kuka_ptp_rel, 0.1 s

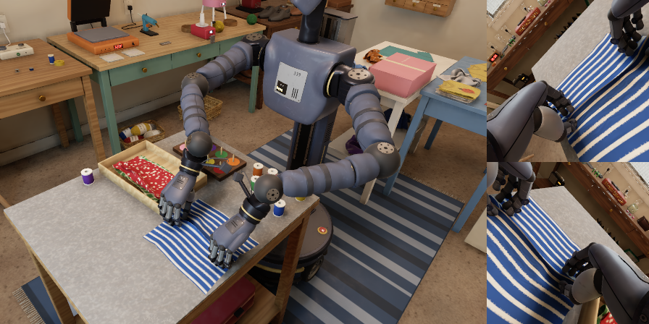R joints 79 -1 -89 55 51 -57 52, 682 88 794, 3 1 -100, 97 25 3, 17, tips 16 34 123, 21 65 125, 4 66 125, -12 67 122, -27 69 110. L joints 76 46 -85 77 65 -48 28, 683 266 794, 2 -1 -100, -98 19 -3, 12, tips 15 -34 123, 21 -61 125, 4 -62 125, -13 -57 122, -27 -58 109. Torso joints 573. Base. Camera 1101 669 1525, -61 -53 -59, -69 72 7

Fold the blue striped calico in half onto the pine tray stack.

R: PTP_REL {A1 0.38, A2 0.08, A3 0.18, A4 0.39, A5 -0.23, A6 -0.12, A7 0.14}
R: GRIP(31.5)
R: SET_thumb({thumb_x -0.1, thumb_y -2.1, thumb_z 0.3})
R: SET_index({index_x -0.1, index_y 1.0, index_z 0.0})
L: PTP_REL {A1 0.27, A2 0.09, A3 0.24, A4 0.21, A5 -0.13, A6 -0.01, A7 0.04}
L: GRIP(15.7)
